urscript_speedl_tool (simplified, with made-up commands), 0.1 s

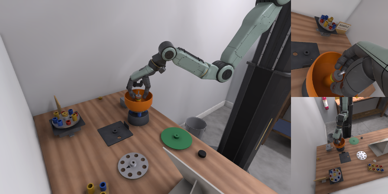R -21 383 714, 0 100 1, -99 0 15, 35, tips 19 29 149, 31 83 150, 8 83 150, -13 49 79. Base. Camera 1401, 2 48 88, 100 -3 0

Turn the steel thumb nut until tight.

speedl(in_tool([0.005, 0.004, 0.000, -0.02, 0.02, -1.29]), a=5)
rq_move(177)
set_thumb([0.000, 0.000, 0.000])
set_index([0.000, 0.000, 0.000])
set_middle([0.000, 0.000, 0.000])
set_ring([0.000, 0.000, 0.000])
set_base([0.000, 0.000, 0.00])
